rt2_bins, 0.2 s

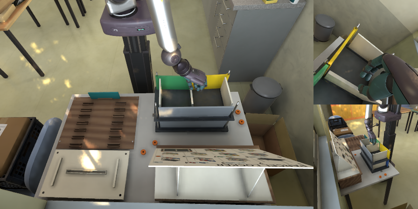R 358 339 249, 0 0 -100, -1 100 0, 14, tips 15 32 125, 23 61 125, 7 62 126, -10 40 66, -22 40 59. Base. Camera 921 216 917, -57 -7 -82, -3 100 -6

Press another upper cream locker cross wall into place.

0 128 128 128 128 128 128 216 128 128 128 128 128 128 128 128 128 128 128 128 128 128 128 128 128 128
